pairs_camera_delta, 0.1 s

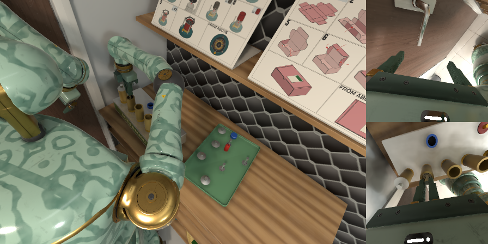R -243 -138 852, -7 65 76, 64 61 -46, 10. L -456 -91 673, -68 27 68, 55 81 23, 110. Base. Camera 772, 8 -64 -76

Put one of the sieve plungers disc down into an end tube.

R: position x=-1 y=+11 z=+11 rotation rx=+0.0 ry=-0.1 rz=+0.1 grip=-10 | L: position x=+0 y=+0 z=+0 | base forward=+0 left=+0 turn_left=+0.0
